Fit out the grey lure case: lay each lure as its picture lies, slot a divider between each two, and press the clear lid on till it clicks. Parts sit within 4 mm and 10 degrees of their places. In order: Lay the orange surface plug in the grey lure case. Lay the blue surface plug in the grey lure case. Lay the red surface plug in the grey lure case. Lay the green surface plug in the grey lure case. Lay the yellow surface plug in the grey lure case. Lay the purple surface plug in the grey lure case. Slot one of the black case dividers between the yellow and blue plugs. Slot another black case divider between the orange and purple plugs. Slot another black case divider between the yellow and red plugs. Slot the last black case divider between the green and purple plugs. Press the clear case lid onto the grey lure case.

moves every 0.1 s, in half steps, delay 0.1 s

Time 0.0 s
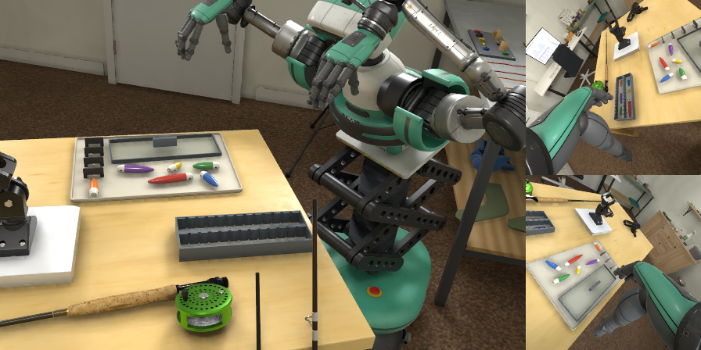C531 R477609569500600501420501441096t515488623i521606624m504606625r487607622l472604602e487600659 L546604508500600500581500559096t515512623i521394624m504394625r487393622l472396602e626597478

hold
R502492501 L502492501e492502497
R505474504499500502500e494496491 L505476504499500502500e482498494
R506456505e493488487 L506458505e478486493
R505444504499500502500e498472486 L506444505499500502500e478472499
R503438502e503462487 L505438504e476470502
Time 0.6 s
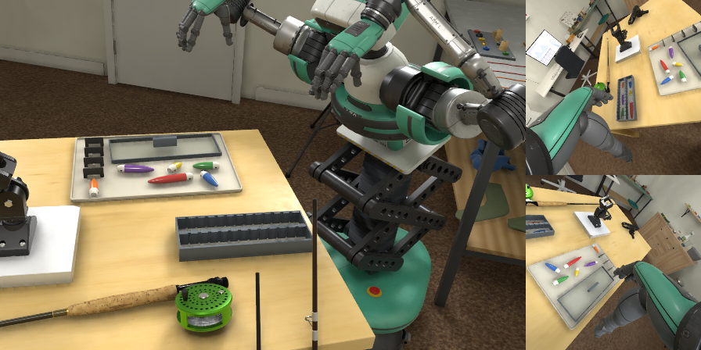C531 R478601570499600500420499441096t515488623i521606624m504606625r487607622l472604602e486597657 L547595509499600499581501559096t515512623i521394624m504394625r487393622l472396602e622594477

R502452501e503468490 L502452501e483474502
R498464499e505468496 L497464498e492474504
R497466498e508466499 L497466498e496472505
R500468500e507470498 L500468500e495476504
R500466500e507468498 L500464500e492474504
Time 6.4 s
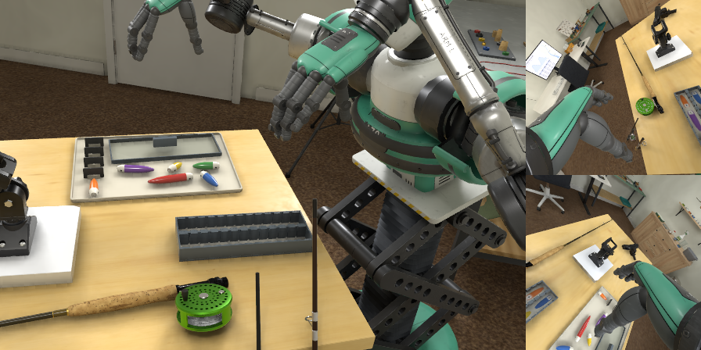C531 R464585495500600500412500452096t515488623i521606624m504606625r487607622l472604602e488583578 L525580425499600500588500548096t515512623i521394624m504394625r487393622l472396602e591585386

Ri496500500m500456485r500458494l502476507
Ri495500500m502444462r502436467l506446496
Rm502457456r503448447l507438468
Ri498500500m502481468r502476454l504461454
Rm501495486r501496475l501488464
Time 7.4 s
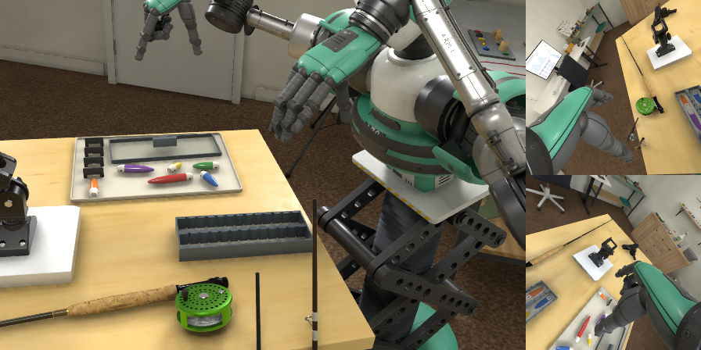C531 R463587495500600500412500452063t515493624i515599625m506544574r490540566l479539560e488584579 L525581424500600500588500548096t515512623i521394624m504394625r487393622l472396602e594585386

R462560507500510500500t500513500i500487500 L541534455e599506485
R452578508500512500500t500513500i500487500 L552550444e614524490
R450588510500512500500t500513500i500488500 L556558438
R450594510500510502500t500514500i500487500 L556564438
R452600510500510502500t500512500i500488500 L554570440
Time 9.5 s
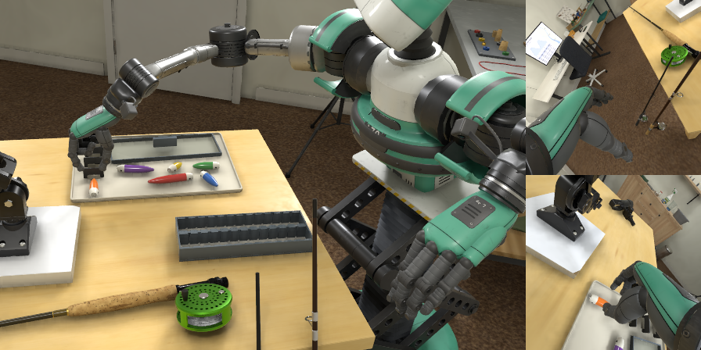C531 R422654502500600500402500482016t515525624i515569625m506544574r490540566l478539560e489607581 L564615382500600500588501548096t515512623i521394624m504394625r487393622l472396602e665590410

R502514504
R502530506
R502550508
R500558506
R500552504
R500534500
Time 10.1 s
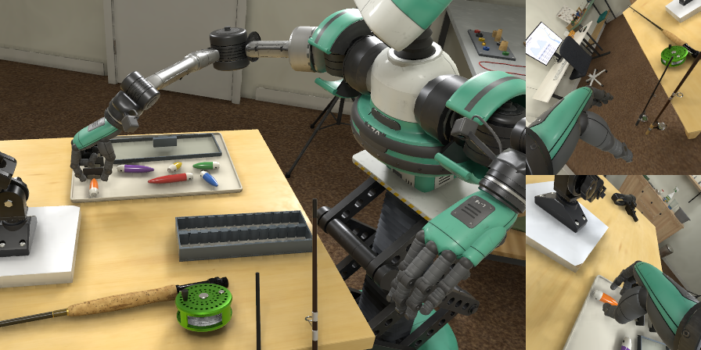C531 R422663503500600501402500483016t515525624i515569625m506544574r490540566l478539560e489610582 L564615382500600500588500548096t515512623i521394624m504394625r487393622l472396602e665590410

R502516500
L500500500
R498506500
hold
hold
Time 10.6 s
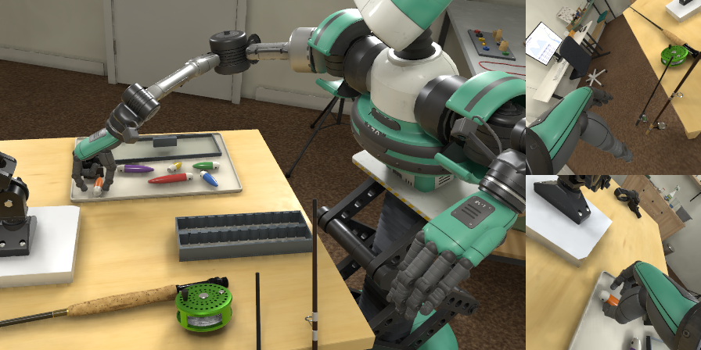C531 R422668503500600500402500483017t515524624i515569625m506544574r490540566l478539560e490612581 L564615382500600500588500548096t515512623i521394624m504394625r487393622l472396602e665590410

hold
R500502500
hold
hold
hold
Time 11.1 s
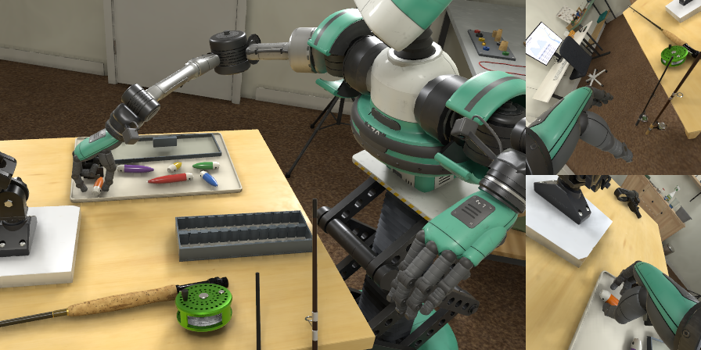C531 R422668503500600500402500483017t515524624i515569625m506544574r490540566l478539560e490612581 L564615382500600500588501548096t515512623i521394624m504394625r487393622l472396602e665590410

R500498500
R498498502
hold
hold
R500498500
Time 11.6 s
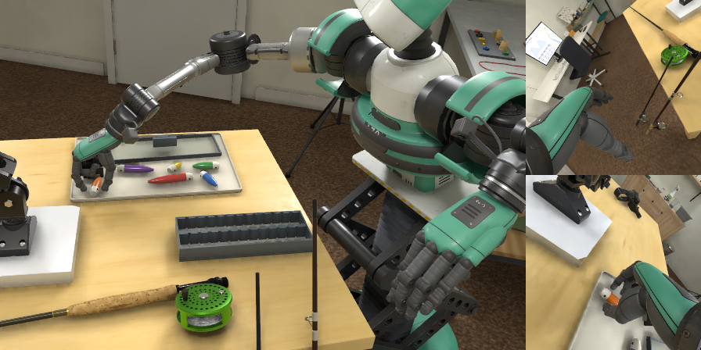C531 R422668503500600500402500483016t515525624i515569625m506544574r490540566l478539560e490612582 L564615382500600500588500548096t515512623i521394624m504394625r487393622l472396602e665590410

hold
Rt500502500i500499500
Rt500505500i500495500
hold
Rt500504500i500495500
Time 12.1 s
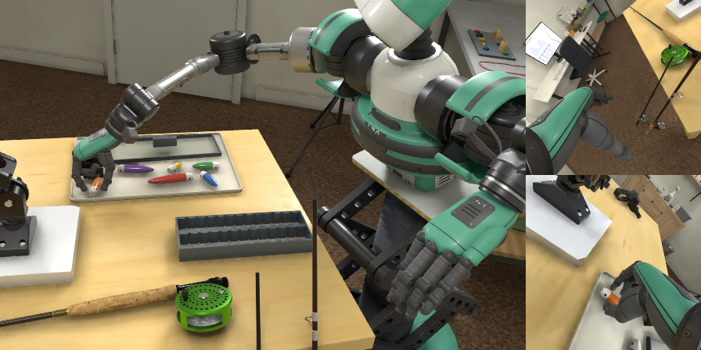C531 R422668503500600500402500483011t515528624i515565625m506544574r490540566l478539560e490612581 L564615382500600500588501548096t515512623i521394624m504394625r487393622l472396602e665590410

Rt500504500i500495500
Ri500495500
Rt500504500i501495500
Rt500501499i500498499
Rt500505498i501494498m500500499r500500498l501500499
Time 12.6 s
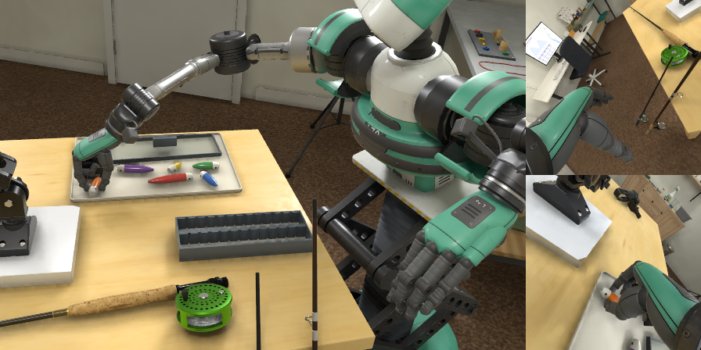C531 R422668503500600500402500483006t515531625i516561626m506544574r490540566l478539560e490612581 L564615382500600500588501548096t515512623i521394624m504394625r487393622l472396602e665590410

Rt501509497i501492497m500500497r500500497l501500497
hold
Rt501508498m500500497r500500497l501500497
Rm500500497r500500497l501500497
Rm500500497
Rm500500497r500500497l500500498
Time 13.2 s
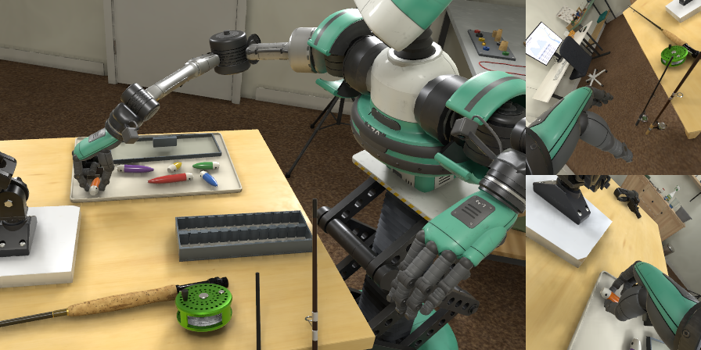C531 R422668503500600500402500483005t515531624i516560625m506544570r490540562l479539555e490612581 L564615382500600500588501548096t515512623i521394624m504394625r487393622l472396602e665590410

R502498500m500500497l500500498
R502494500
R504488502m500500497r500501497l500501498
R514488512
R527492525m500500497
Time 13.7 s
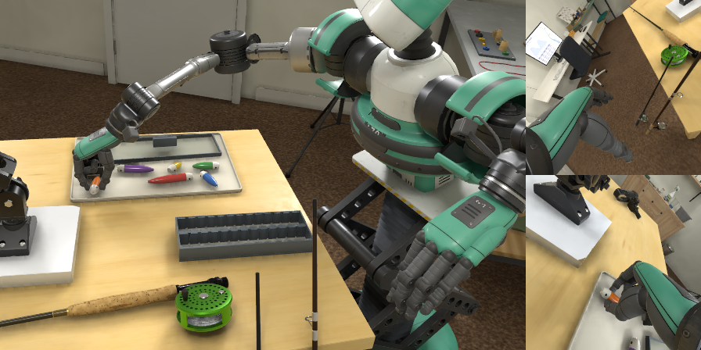C531 R422666504500600500402500483005t515531624i516560625m507544566r490540558l479540553e490611583 L564615382500600500588500548096t515512623i521394624m504394625r487393622l472396602e665590410

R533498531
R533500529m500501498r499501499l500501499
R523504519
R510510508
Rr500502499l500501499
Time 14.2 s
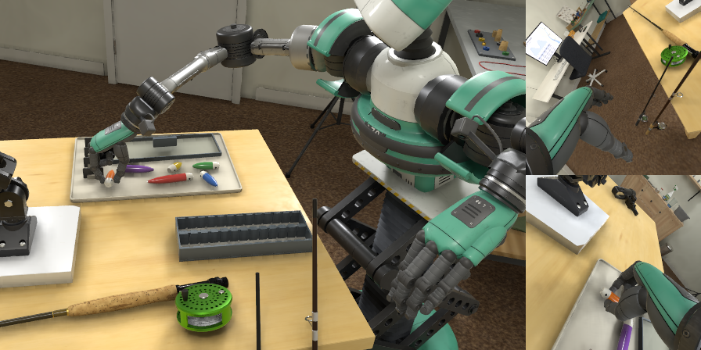C531 R429666510500600500402500483006t515531624i516560625m507545563r490542556l478541551e494610590 L564615382499600500588501548096t515512623i521394624m504394625r487393622l472396602e665590410

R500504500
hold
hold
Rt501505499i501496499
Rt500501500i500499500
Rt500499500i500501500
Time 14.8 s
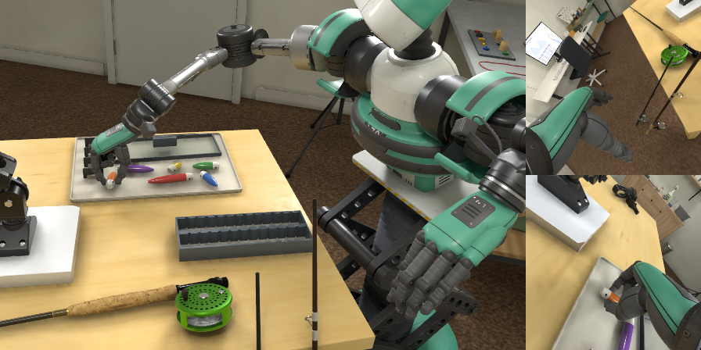C531 R429667510500600500402500483006t515531624i516560625m507545563r490543556l478542550e494610590 L564615382500600500588501548096t515512623i521394624m504394625r487393622l472396602e665590410

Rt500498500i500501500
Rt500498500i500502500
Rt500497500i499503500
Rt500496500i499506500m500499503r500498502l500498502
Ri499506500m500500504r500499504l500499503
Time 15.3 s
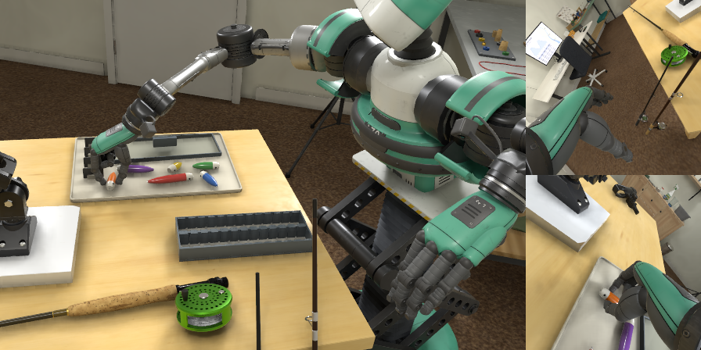C531 R429667510500600500402500483011t515528624i515563625m507545563r490543556l478542550e494610590 L564615382500600500588501548096t515512623i521394624m504394625r487393622l472396602e665590410

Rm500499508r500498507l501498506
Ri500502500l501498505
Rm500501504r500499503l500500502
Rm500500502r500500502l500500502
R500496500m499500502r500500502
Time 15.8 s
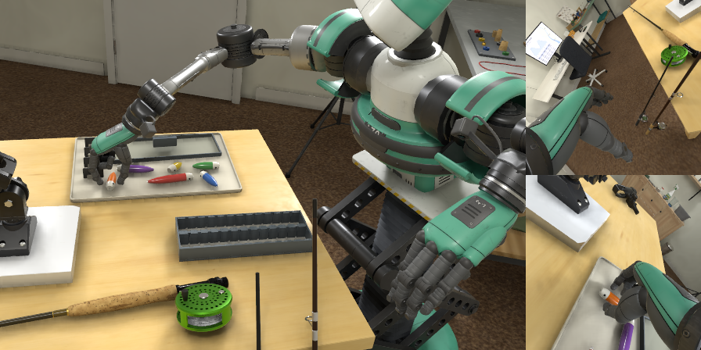C531 R429667510500600500402500483016t515525624i515569625m507545571r490541563l478540556e494610590 L564615382500600500588501548096t515512623i521394624m504394625r487393622l472396602e665590410

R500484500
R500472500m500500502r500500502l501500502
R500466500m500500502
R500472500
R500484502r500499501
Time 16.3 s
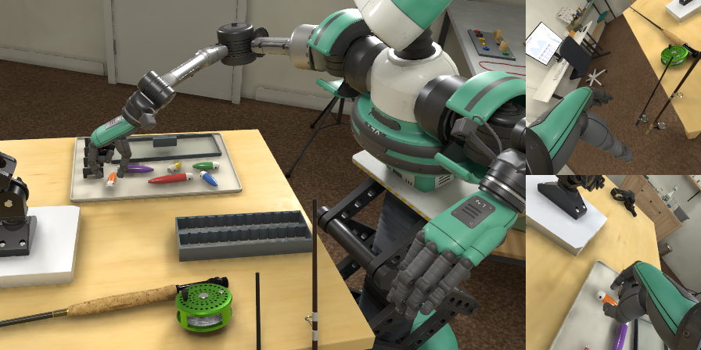C531 R429662510500600500402500483016t515525624i515569625m506544574r490541565l479539559e493609590 L564615382500600500588501548096t515512623i521394624m504394625r487393622l472396602e665590410

hold
hold
hold
R500492498500506500500
R500482498500516498500
R500466496498532496500e485488478
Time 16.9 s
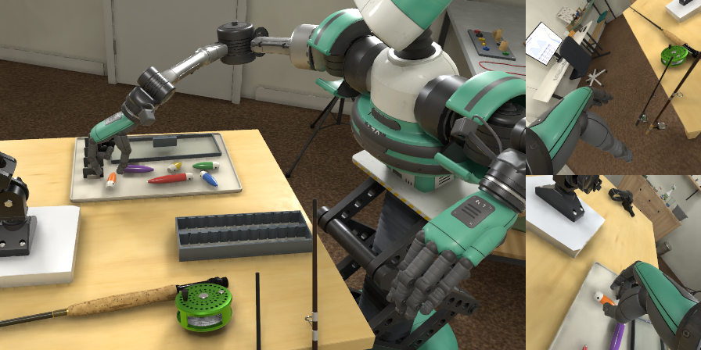C531 R429659510500600500401500487016t515525624i515569625m506544574r490540566l479539559e493608590 L564615382500600500588501548096t515512623i521394624m504394625r487393622l472396602e665590410

R502456496498546494500
R500454496500556494500
R502460494500560494500
R500470494498562494500
R500482494498564494500
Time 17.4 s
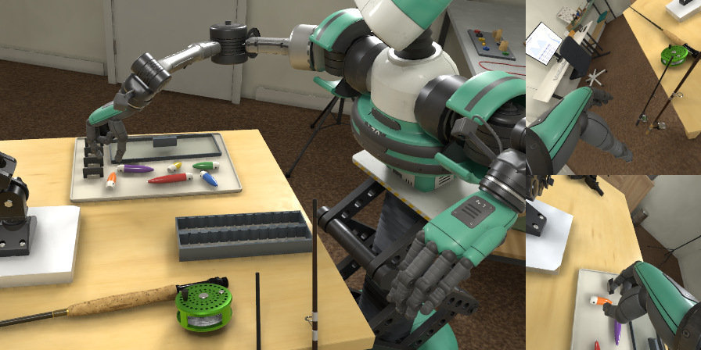C531 R430649509505600497406505535016t515525624i515569625m506544574r490540566l479539559e488606579 L564615382500600500588501548096t515512623i521394624m504394625r487393622l472396602e665590410

R500492494498564494500
R502498494498562494500
R502504496496562496500e486488452
R502506496496562496500e487472456
R502510496496564496500e489466458
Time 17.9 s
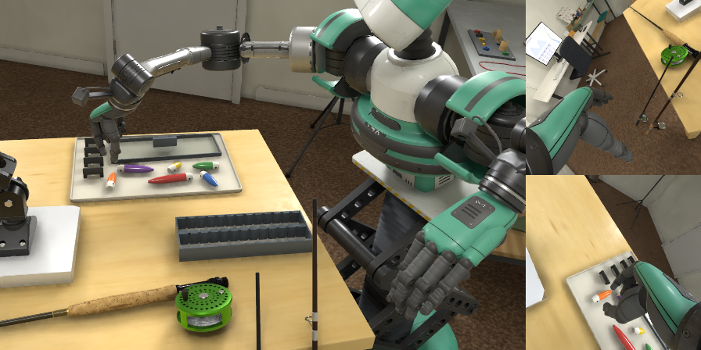C531 R430649507506599491440511579016t515525624i515569625m506544574r490540566l479539559e484604566 L564615382500600500588500548096t515512623i521394624m504394625r487393622l472396602e665590410

R502516496494562496500e491470460
R502524496494558498500e493478466
R500524498494552500500e495482470
R502520498496540500500e497490476
R500510498498526500500e499494482
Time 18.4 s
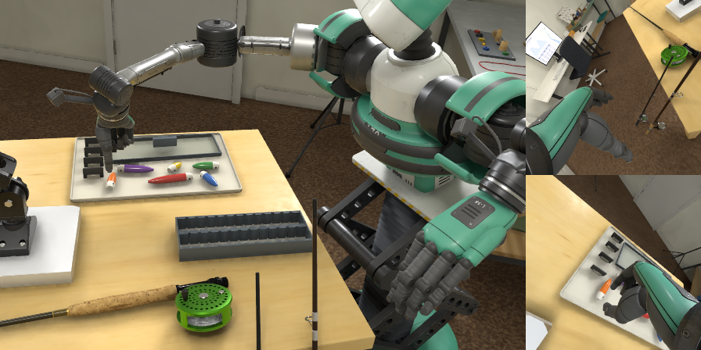C531 R430654506502599485484515598016t515525624i515569625m506544574r490540566l479539559e482598557 L564615382500600500588501548096t515512623i521394624m504394625r487393622l472396602e665590410

R502506500e500498494
R500502500
R500500500500500500500
hold
hold
R500508502
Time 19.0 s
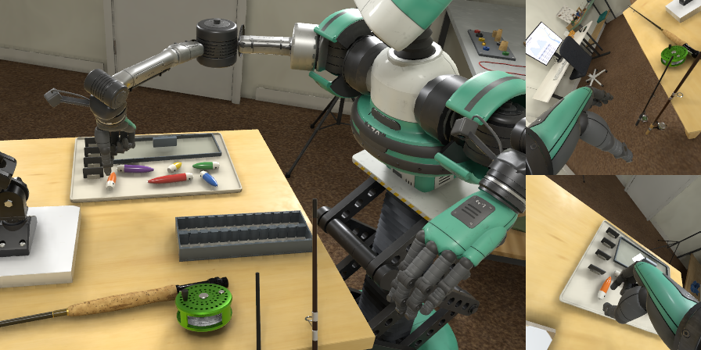C531 R430655506501599485489515598016t515525624i515569625m506544574r490540566l479539559e482598556 L564615382500600500588500548096t515512623i521394624m504394625r487393622l472396602e665590410

R500518502500502500500
R500528502
R500532500
R500528500
R500518500
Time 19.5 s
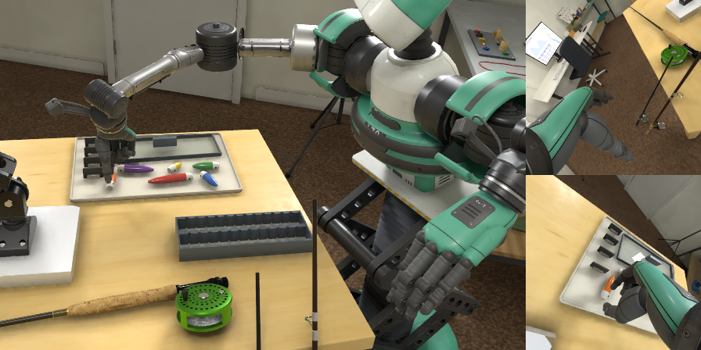C531 R430662506501599485490515598016t515525624i515569625m506544574r490540566l479539559e483601555 L564615382500600500588500548096t515512623i521394624m504394625r487393622l472396602e665590410

R500510500
hold
hold
hold
R500502498
R502502494
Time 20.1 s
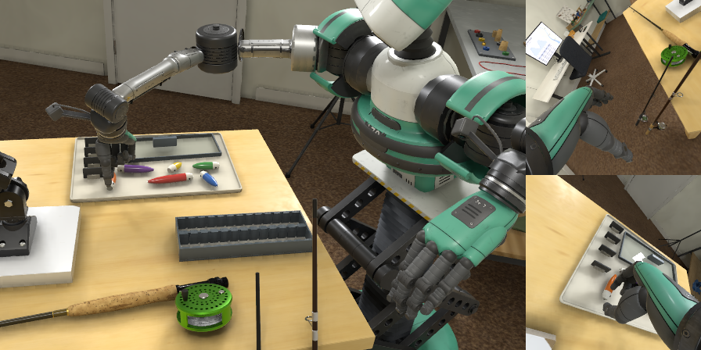C531 R430663506501599485490515598016t515525624i515568625m506544574r490540566l479539559e483601555 L564615382499600500588501548096t515512623i521394624m504394625r487393622l472396602e665590410

R502502492
R500502494
R502502496
hold
R504502500
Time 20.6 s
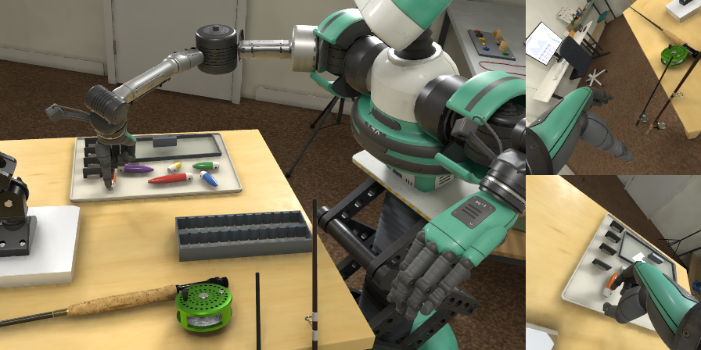C531 R430663505501599485490515598016t515525624i515569625m506544574r490540566l479539559e483601554 L564615382500600500588501548096t515512623i521394624m504394625r487393622l472396602e665590410

R504502502
R506502500
R506502500i499501500
R506502500
R506502502
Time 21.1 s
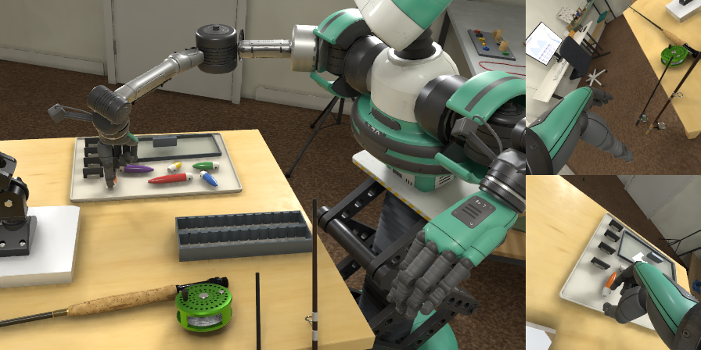C531 R432663505501599485490515598016t515525624i515568625m506544574r490540566l479539559e483601555 L564615382499600500588501548096t515512623i521394624m504394625r487393622l472396602e665590410

Ri500502501
R504502500
R506502500
hold
R504502502
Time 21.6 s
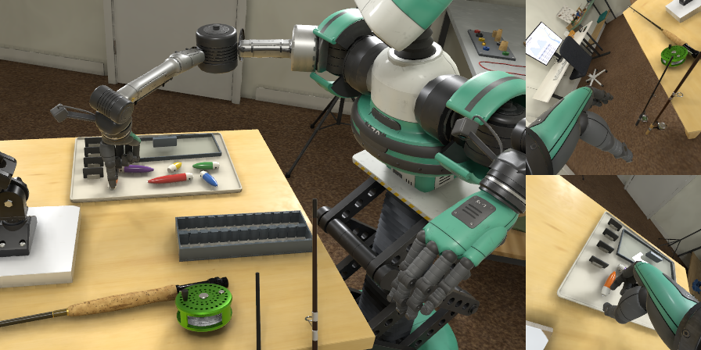C531 R433663505501599485490515598016t515525624i515568626m506544574r490540566l479539559e483601556 L564615382499600500588501548096t515512623i521394624m504394625r487393622l472396602e665590410

R504502502i499503500
R504502502
R504500500
R504494500
R502490500i501500500
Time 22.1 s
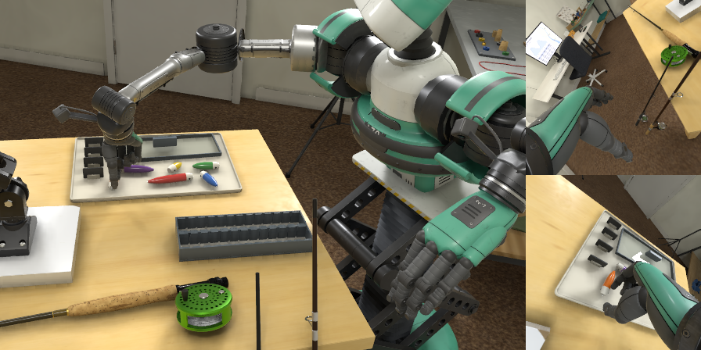C531 R434663505501599485490515598017t515525624i514571626m506544574r490540566l479539559e483601557 L564615382500600500588500548096t515512623i521394624m504394625r487393622l472396602e665590410

R500490500i500498500
Ri500498500
hold
hold
R500492502t500497500i500502500
R500484504t500491500i500508500e498486500
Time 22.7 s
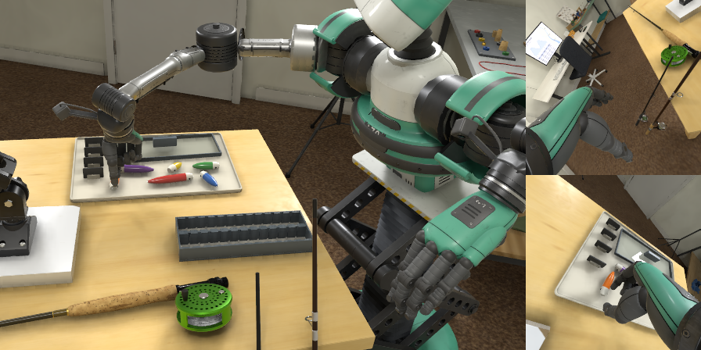C531 R434661505501599485490515598017t515525624i515570626m506544574r490540566l479539559e483601557 L564615382500600500588500548096t515512623i521394624m504394625r487393622l472396602e665590410

R498486508504500500500t500486500i500513500e498480498
R496492514510500500500t500483500i500517500e498482492
R493500522516500501500t500485500i500514499e498484486
R489500528520500501500e499482482
R493500524516500503500i500504500e498484486
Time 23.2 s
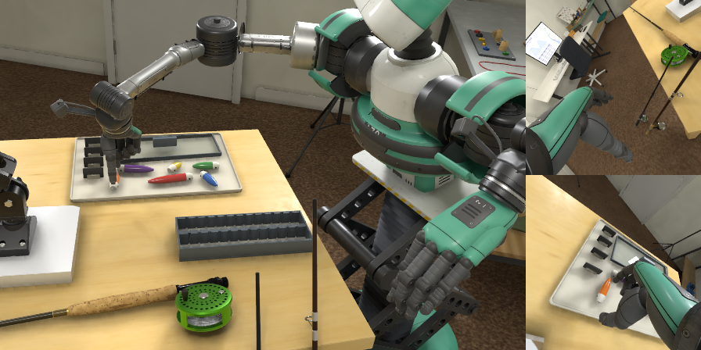C531 R432660509501600493490507599045t514506624i515588625m506544574r490540566l479539559e482597556 L564615382499600500588501548096t515512623i521394624m504394625r487393622l472396602e665590410

R496500514512500502500e500490490
R498498506e500494494
Re500496498
R500500502
hold
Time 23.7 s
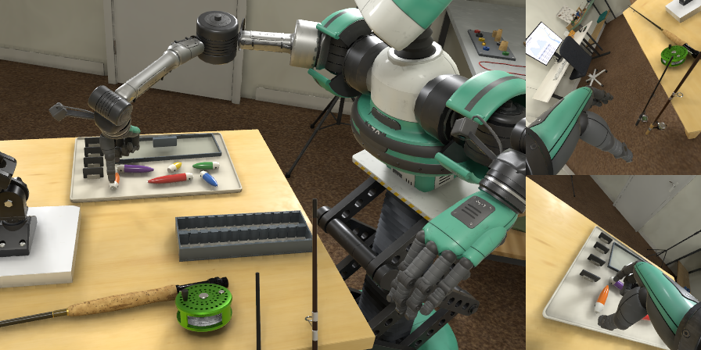C531 R431660512500600500490500600050t515503624i515591626m506544574r490540566l479539559e482594554 L564615382500600500588500548096t515512623i521394624m504394625r487393622l472396602e665590410

R500500500
R502508500
R502518500
R500530500
R500536500
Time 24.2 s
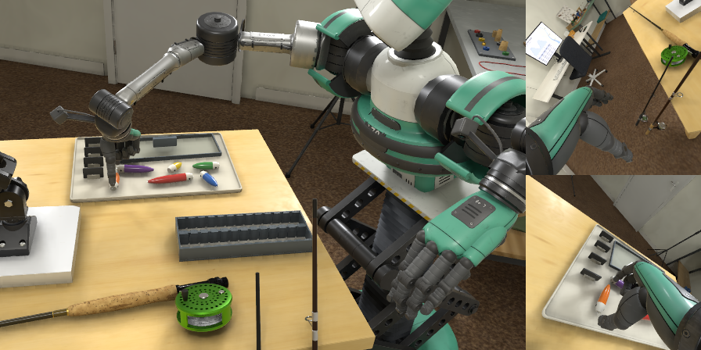C531 R432663512500600500490500600050t515503624i515591626m506544574r490540566l479539559e482596553 L564615382499600500588501548096t515512623i521394624m504394625r487393622l472396602e665590410

R500532500
R500522502
hold
hold
hold
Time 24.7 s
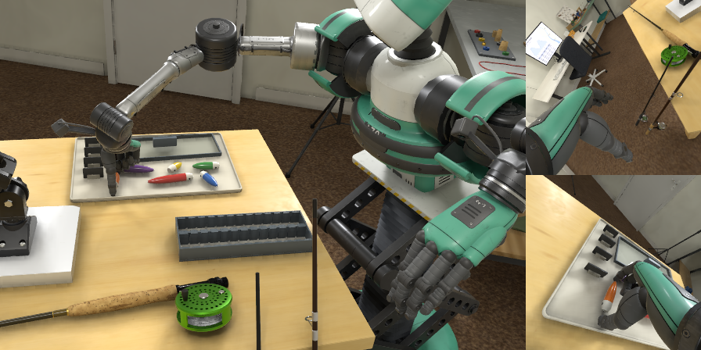C531 R431668512500600500490500600050t515503624i515591626m506544574r490540566l479539559e482598553 L564615382500600500588501548096t515512623i521394624m504394625r487393622l472396602e665590410

R500500500t500506500i500496500
hold
Rt500506500i500496500
Rt500505500i500496500
Rt500505500i500496500
Ri500496500
Rt500501500i500498500
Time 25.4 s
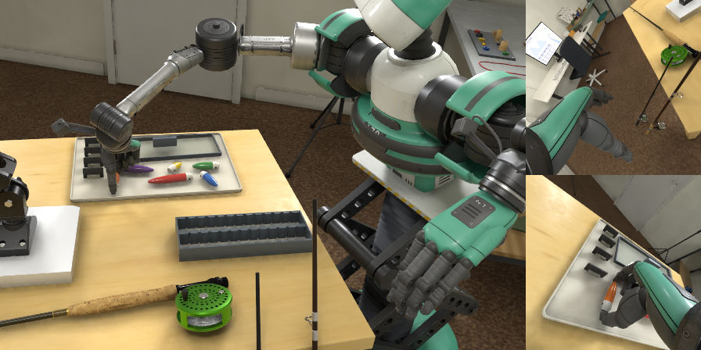C531 R431668512500600500490500600040t515510624i515587625m506544574r490540566l479539559e482598553 L564615382500600500588501548096t515512623i521394624m504394625r487393622l472396602e665590410

Rt501505500i501494500m500500498r500501498l500500499
Rt501506500i501492500m500500497r500500497l500500497
Rt501507500m500500497
Rt500507500m500500497r500500497
Ri500492500m500500497r500500497l501501498
Rm500500497l501501498
R500494500m500500497r500500497l500501498
